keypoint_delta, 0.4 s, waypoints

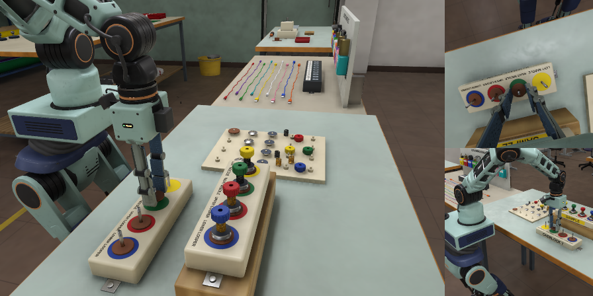R -143 346 513, 1 100 0, 26 0 96, 35. Base. Camera 1277, -2 46 89, 100 3 0

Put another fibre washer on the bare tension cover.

R500510500502500505499500495 B500500500
